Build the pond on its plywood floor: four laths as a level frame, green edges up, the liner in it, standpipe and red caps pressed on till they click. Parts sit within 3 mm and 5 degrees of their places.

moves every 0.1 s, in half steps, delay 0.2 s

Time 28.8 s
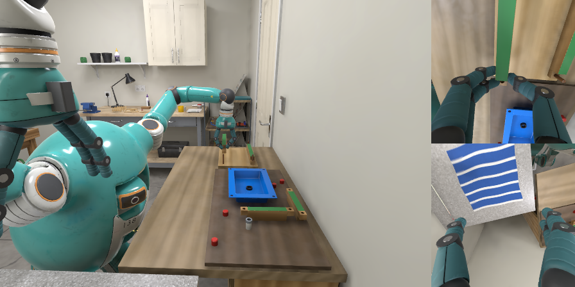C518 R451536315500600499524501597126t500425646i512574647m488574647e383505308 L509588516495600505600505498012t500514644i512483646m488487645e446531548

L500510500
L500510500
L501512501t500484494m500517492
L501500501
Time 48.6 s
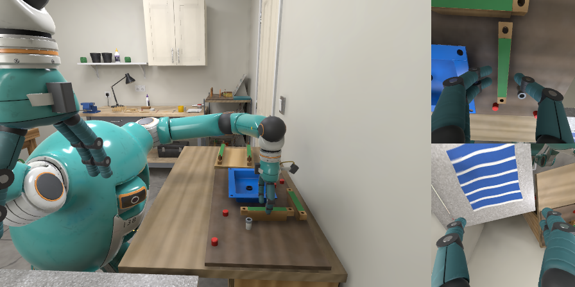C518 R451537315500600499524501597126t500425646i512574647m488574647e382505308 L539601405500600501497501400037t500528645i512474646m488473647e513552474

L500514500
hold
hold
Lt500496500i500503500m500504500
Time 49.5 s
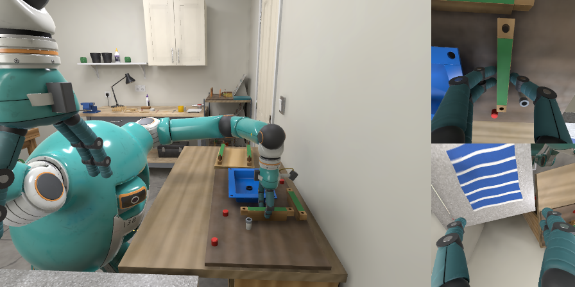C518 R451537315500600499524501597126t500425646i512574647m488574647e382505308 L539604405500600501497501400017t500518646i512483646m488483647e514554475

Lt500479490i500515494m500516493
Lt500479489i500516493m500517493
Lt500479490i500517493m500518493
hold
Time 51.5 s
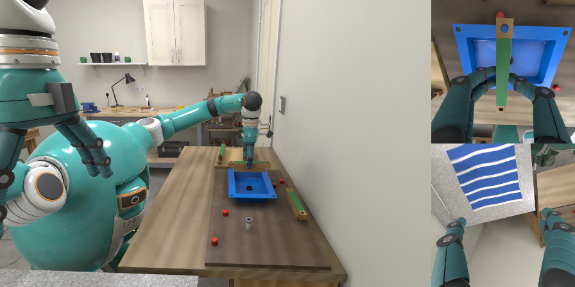C518 R451537315500600500524501597126t500425646i512574647m488574647e382505308 L530586461500600502493502400014t500515644i512484646m488484646e494542523

L482500603501502501500
L482500603
L484500605500502500500
L484500608501504501500
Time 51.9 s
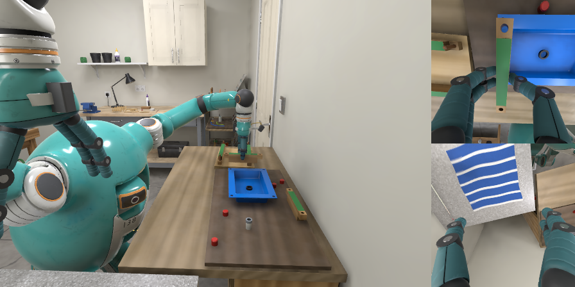C518 R451537315500600500524501597126t500425646i512574647m488574647e382505308 L527586484500600503492503400014t500515644i512484646m488484646e478540538

L484500605
L484502599503502500500
L485504589
L489506568
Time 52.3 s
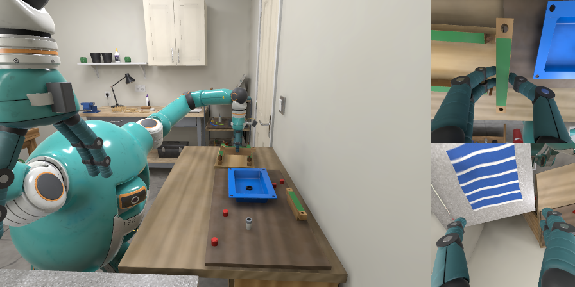C518 R451537315500600499524501597126t500425646i512574647m488574647e382505308 L523586509499600504490503401014t500515644i512484646m488484646e462537546

L495508540
L499508518
hold
hold
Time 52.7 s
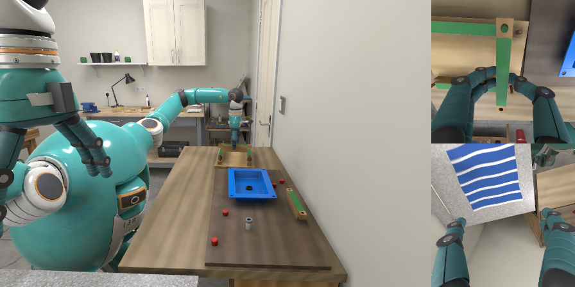C518 R451537315500600499524501597126t500425646i512574647m488574647e382505308 L522588516499600504490504401014t500515644i512484646m488484646e455535547

hold
Lt500480491i500518492
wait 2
L499500499
L499502493
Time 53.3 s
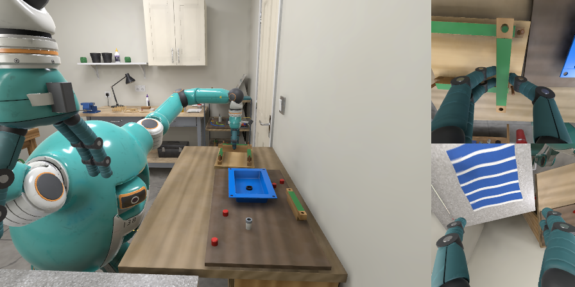C518 R451537315500600499524501597126t500425646i512574647m488574647e382505308 L522588516499600504490504401014t500515645i512484646m488484646e455535547

L499504490499502499500
L499504490
L500504492
L500504492
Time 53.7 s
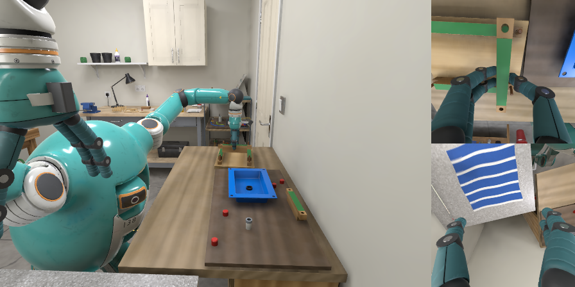C518 R451537315500600499524501597126t500425646i512574647m488574647e382505308 L521588515500600503489503401014t500515645i512484646m488484646e455535547

L499506490
L499506490501500499500
L500504489
L500504489
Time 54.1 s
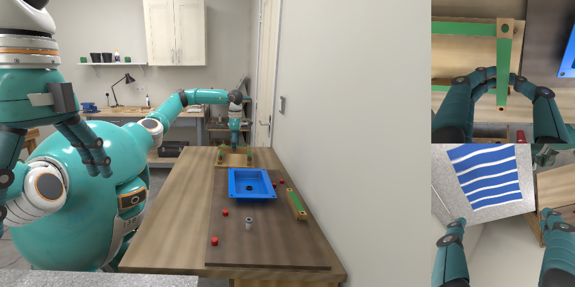C518 R451537315500600499524501597126t500425646i512574647m488574647e382505308 L521590513500600504489504401014t500515645i512484646m488484646e456535547

L499504490
L499504490
L499504490
L500506492
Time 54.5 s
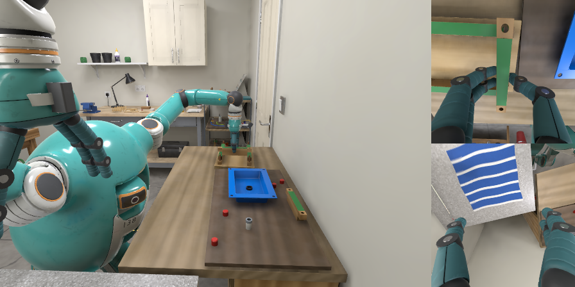C518 R451537315500600499524501597126t500425646i512574647m488574647e382505308 L521590511501600504489504401014t500515645i512484646m488484646e457535547

L500508494
L500510497
L499510499
L499510499
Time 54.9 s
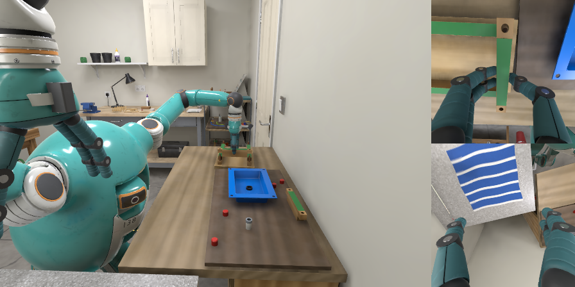C518 R451537315500600499524501597126t500425646i512574647m488574647e382505308 L521592509501600504489504401014t500515645i512484646m488484646e457536547

L500510500
L500510500
L500510500
L500510500
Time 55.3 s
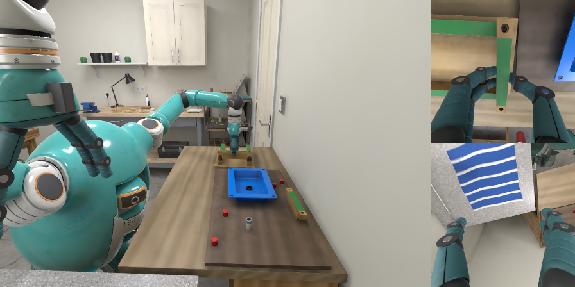C518 R451537315500600499524501597126t500425646i512574647m488574647e382505308 L521594509500600504489504401014t500515645i512484646m488484646e457536547

L500512497
L500512497
L499510499
L499510499
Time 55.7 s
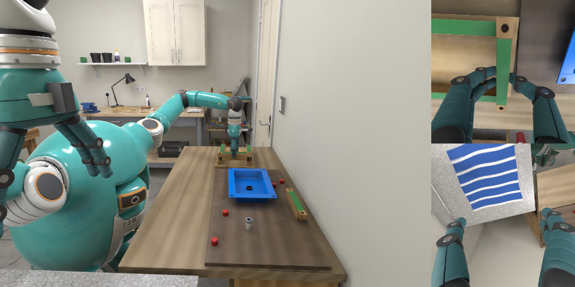C518 R451537315500600499524501597126t500425646i512574647m488574647e382505308 L521597509501600504489504401014t500515645i512484646m488484646e457536547

L500508497
hold
L499502499
hold
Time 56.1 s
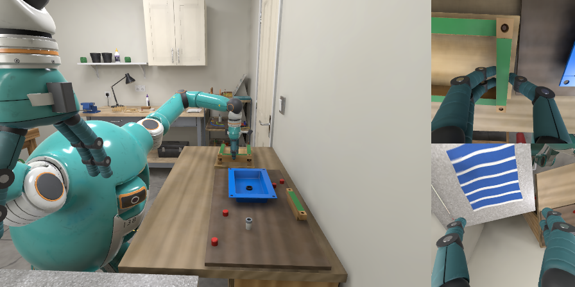C518 R451537315500600499524501597126t500425646i512574647m488574647e382505308 L521598509501600504489504401014t500515645i512484646m488484646e458536547

hold
L500510497
L500518497
L499518499
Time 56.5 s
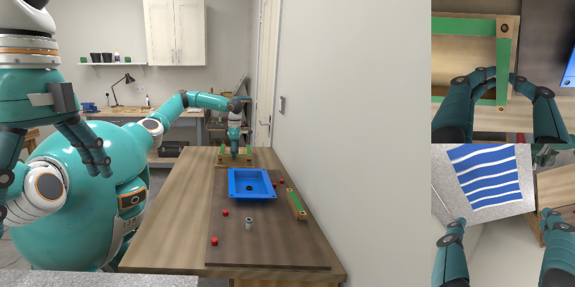C518 R451537315500600499524501597126t500425646i512574647m488574647e382505308 L521599509501600504489504401014t500515645i512484646m488484646e458536547

L499514499t500485494i500514495m500514495
L499508499t500495498i500505498m500505498
Lt500501500i500499500m500499500
Lt500502500i500498500m500498500
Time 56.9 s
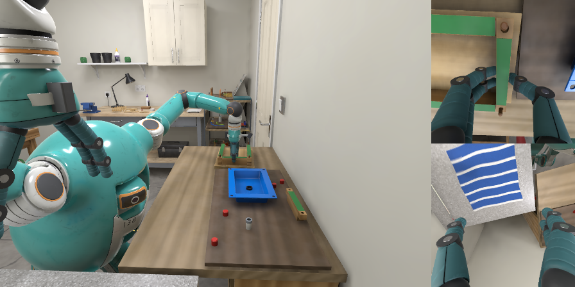C518 R451537315500600499524501597126t500425646i512574647m488574647e382505308 L521602509501600504489504401015t500515645i512483646m488484646e458536547

Lt500503500i500497500m500497500
Lt500504500i500497500m500496500
Lt500505500i500495500m500495500
Lt500505500i500497500m500497500
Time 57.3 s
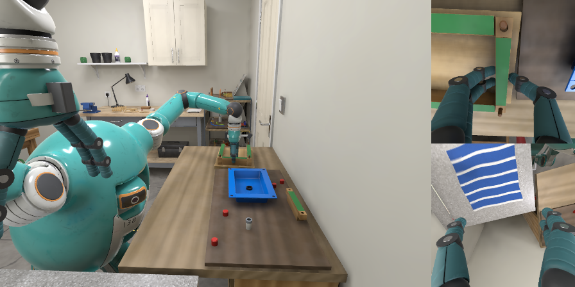C518 R451537315500600499524501597126t500425646i512574647m488574647e382505308 L520602509501600504489504401021t500519645i512480646m488480647e458536547

hold
Lt500502501
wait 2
L501474499t500504500i500496500m500496500
L506450491500504500500
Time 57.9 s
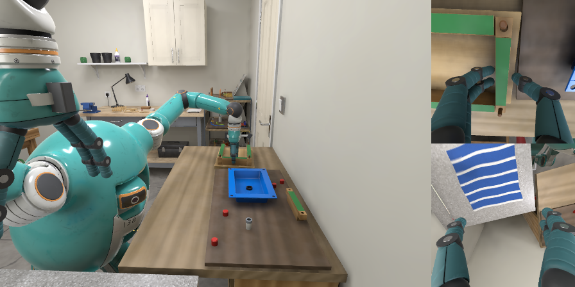C518 R451537315500600499524501597126t500425646i512574647m488574647e382505308 L521602509501600504489504401030t500524646i512477646m488477647e458536547

L515442467500516500500
L528450440499528501500
L538468425499536501500t500501500
L542484421499538501500e580518464
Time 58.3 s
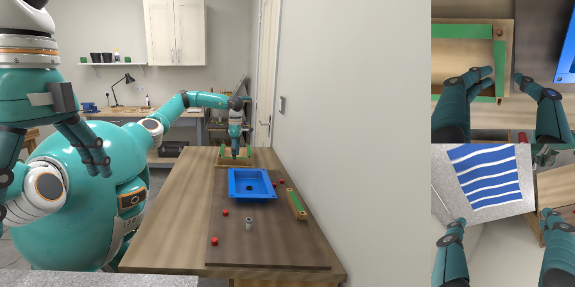C518 R451537315500600499524501597126t500425646i512574647m488574647e382505308 L524591502501600503478503403037t500528646i512473646m488473647e464538545

L541496419500538500500
L541498419500538500500
L539500421499536501500
L539500421499536501500
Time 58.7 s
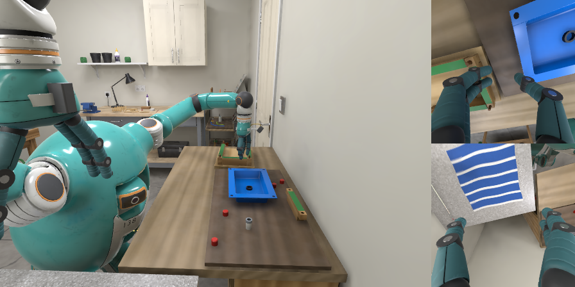C518 R451537315500600499524501597126t500425646i512574647m488574647e383505308 L533589485501600503451503413038t500528646i512473646m488473647e481542536

L539502421499538501500
L541500419500538500500
L541500419500538500500
L539500421497538500500
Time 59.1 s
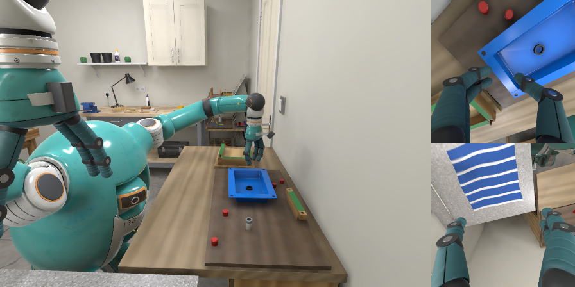C518 R451537315500600499524501597126t500425646i512574647m488574647e383505308 L540589470500600502431501427038t500528646i512473646m488473647e495545523

L539500421497538500500
L539500421499536499500e539500426
L539500421500536494500
L538500422500536492500
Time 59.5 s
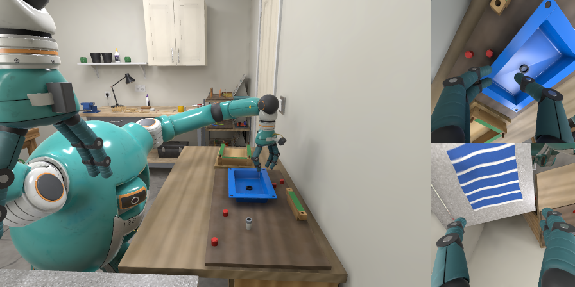C518 R451537315500600499524501597126t500425646i512574647m488574647e382505308 L548589452500600501414500449038t500528646i512473646m488473647e505547508

L535502425500536489500
L535500428501534484500
L532500433503532480500
L529502436504530476500
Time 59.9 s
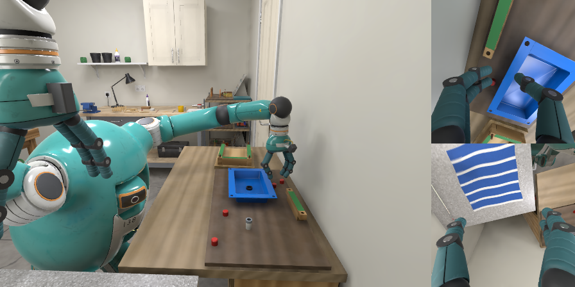C518 R451537315500600499524501597126t500425646i512574647m488574647e382505308 L558589434508600501403508477038t500528646i512473646m488473647e511547493

L527504442504528476500
L522508446504524479500
L518518462504516484500
L510522479501508490500
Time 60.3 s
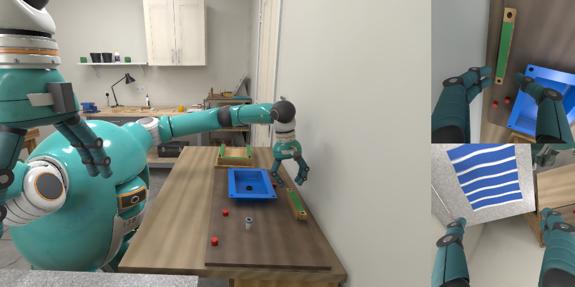C518 R451537315500600499524501597126t500425646i512574647m488574647e382505308 L563590422522598500403522496038t500528646i512473646m488473647e512547483

L504516493
L501506499499502499500
hold
hold
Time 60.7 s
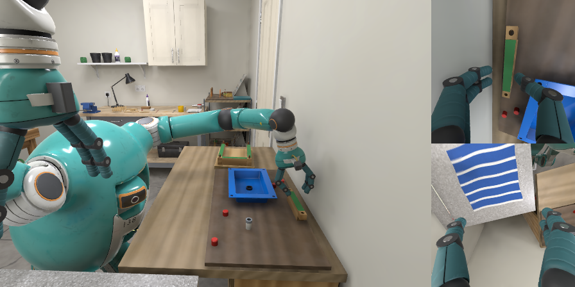C518 R451537315500600499524501597126t500425646i512574647m488574647e382505308 L565593418528596500404528503038t500528646i512473646m488473647e513549482

hold
L499514501
L497530503
L497538503
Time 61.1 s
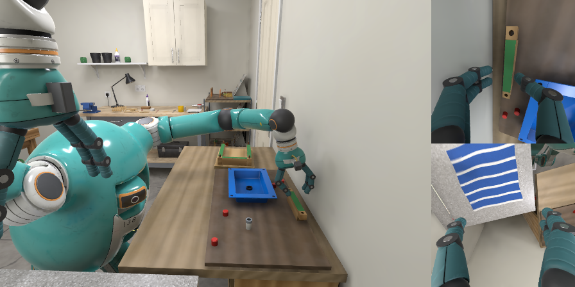C518 R451537315500600499524501597126t500425646i512574647m488574647e382505308 L565595418528596500404528503038t500528646i512473646m488473647e513549483

L499536501
L500532500
L500526500
L500514500
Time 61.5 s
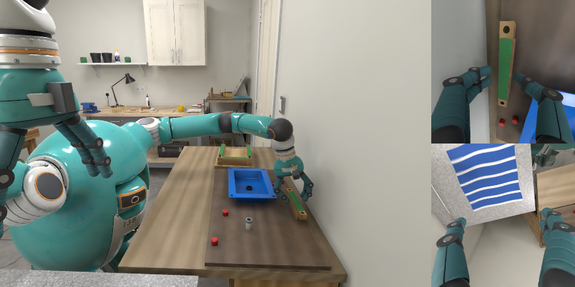C518 R451537315500600499524501597126t500425646i512574647m488574647e382505308 L565602418528596500404528503038t500528646i512473646m488473647e513553484

hold
hold
Lt500491500i500508500m500509500
L500500500t500488500i500511500m500512500
Lt500488500i500511500m500512500
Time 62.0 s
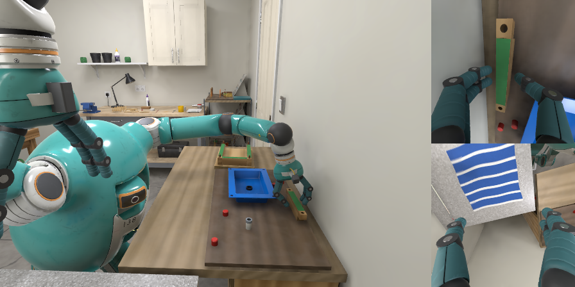C518 R451537315500600499524501597126t500425646i512574647m488574647e382505308 L565604418528596500404528503035t500527646i512474646m488475647e513554484

Lt500497499i500502500m500503499
Lt500490496i500506498m500507497
Lt500482492i500513495m500514494
Lt500478489i500517493m500517493
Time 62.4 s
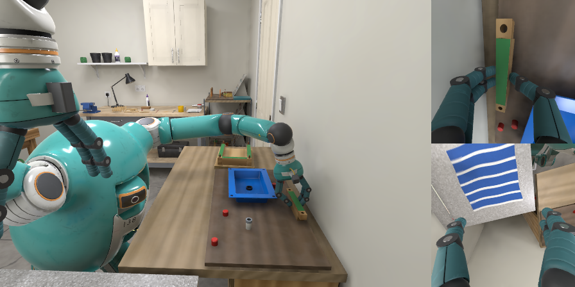C518 R451537315500600499524501597126t500425646i512574647m488574647e382505308 L565604418528596500404528503017t500517645i512483646m488483646e513554484

hold
Lt500479490i500516494m500517493
hold
hold
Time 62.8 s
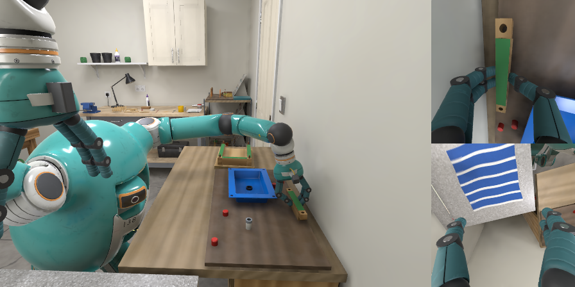C518 R451537315500600499524501597126t500425646i512574647m488574647e382505308 L565604418528596500404528503014t500516644i512484646m488484646e513554484

L500474500
L500448503500500503500
L496424518499496507500
L490420538497490514500
L485440558497482520500
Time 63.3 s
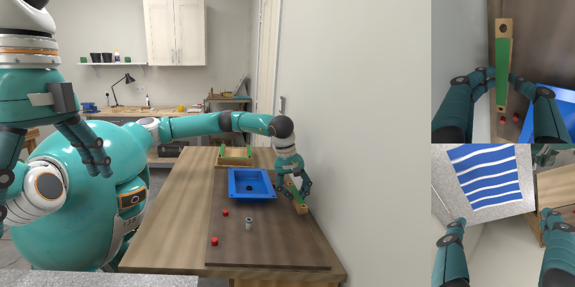C518 R451537315500600499524501597126t500425646i512574647m488574647e382505308 L564592421524597500403524500014t500516644i512484646m488484646e512549484

L481470574497478525500
L478492588497474525500
L476498595497470523500
L474500601499468516500
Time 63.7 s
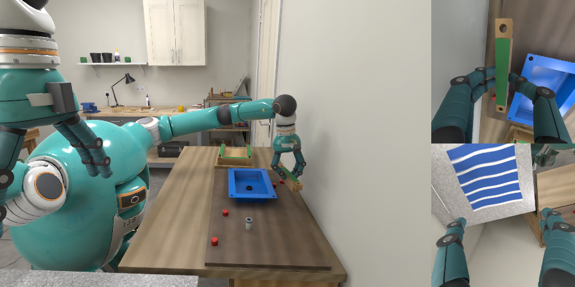C518 R451537315500600499524501597126t500425646i512574647m488574647e382505307 L560586438507600500402507483014t500516644i512484646m488484646e510546492

L472500602500468511500
L471500603501468507500
L471500603500468503500
L469500605501468501500
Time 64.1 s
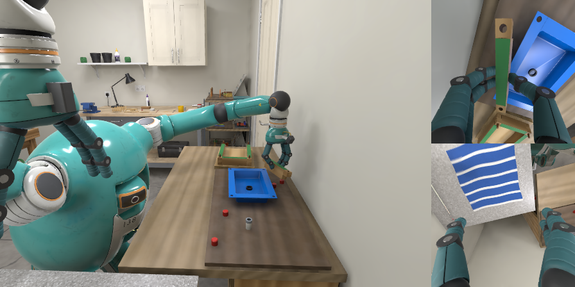C518 R451537315500600500524501597126t500425646i512574647m488574647e382505307 L554586457500600501407501462014t500516644i512484646m488484646e504546509

L471500603501468501500
L471500603501468501500
L471500603501468501500
L471500603501468499500
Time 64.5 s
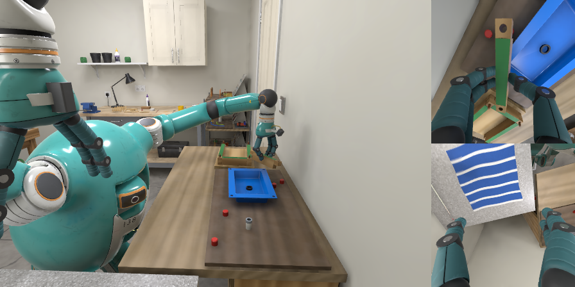C518 R451537315500600500524501597126t500425646i512574647m488574647e382505307 L548586480500600501419501441014t500516644i512484646m488484646e493545526

L471500603501468499500
L471500603501468501500
L471500603501468501500
L471500603503468500500
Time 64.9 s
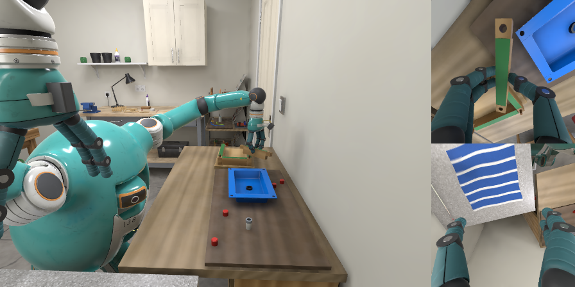C518 R451537315500600500524501597126t500425646i512574647m488574647e382505307 L541586505500600502438501422014t500516644i512484646m488484646e478542538

L471498603501468499500
L469500605501468499500
L471500603501468499500
L471500603503468500500i500517493
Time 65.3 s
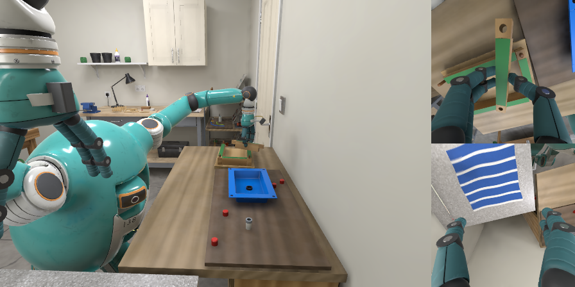C518 R451537315500600499524501597126t500425646i512574647m488574647e382505307 L535586525500600503456503410014t500516644i512484646m488484646e464538545

L472500602501468499500e458492512
L472502599501470499500
L475502588501472499500
L479506567501480501500
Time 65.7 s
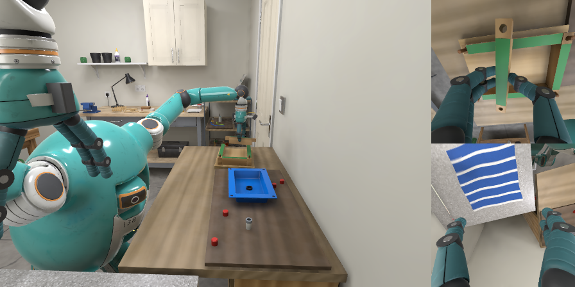C518 R451537315499600499524501597126t500425646i512574647m488574647e383505308 L529586547500600503478503402014t500516644i512484646m488484646e455536548

L489508540501488501500
L496506518501494499500
hold
hold
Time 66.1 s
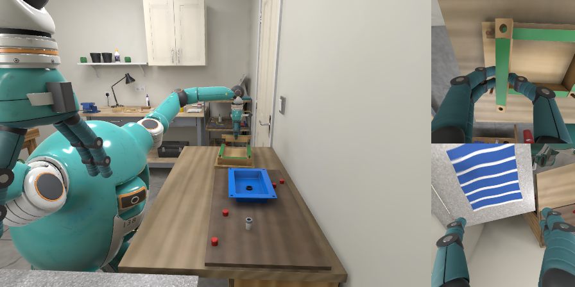C518 R451537315500600499524501597126t500425646i512574647m488574647e382505308 L526588557500600504489504401014t500516644i512484646m488484646e452535548

hold
hold
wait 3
L499498499506500500500
L499498496513502499500
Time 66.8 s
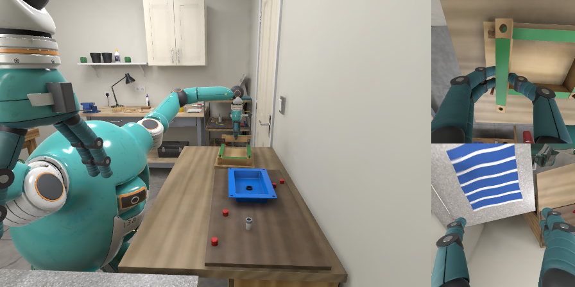C518 R451537315500600499524501597126t500425646i512574647m488574647e382505308 L526588557500600505489505401014t500516644i512484646m488484646e452535548

L499500496514502497500
L497500497513500499500
hold
hold
